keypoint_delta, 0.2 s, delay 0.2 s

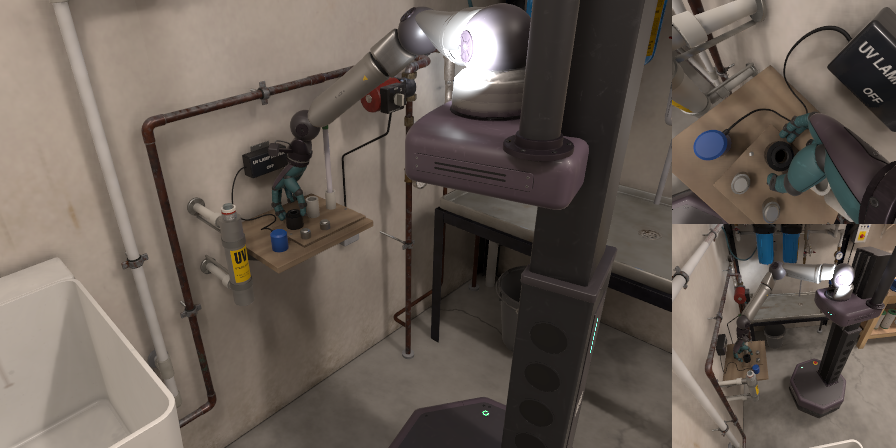R -153 618 1225, 21 92 -34, -77 37 53, 59, tips 15 10 124, 24 84 125, 6 85 125, -10 41 66, -21 39 60. Base. Camera 663, -3 47 88, 100 6 0

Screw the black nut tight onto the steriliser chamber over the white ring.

R500510499504497499497501503t500499500i500500500m500499500r500500500l499500500
